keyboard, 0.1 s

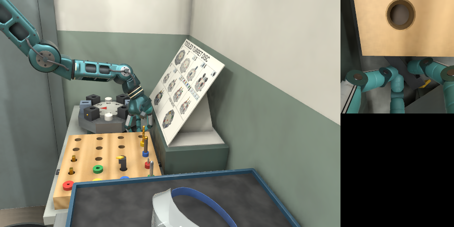R -90 523 936, 0 100 0, -95 0 30, 8, tips 0 -7 151, 21 12 150, -5 3 151. Base. Camera 1387, 3 42 91, 100 -6 0

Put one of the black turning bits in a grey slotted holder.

> d2 r4 w1 q1 x8 index -1 -1 -1 middle 1 -1 -1
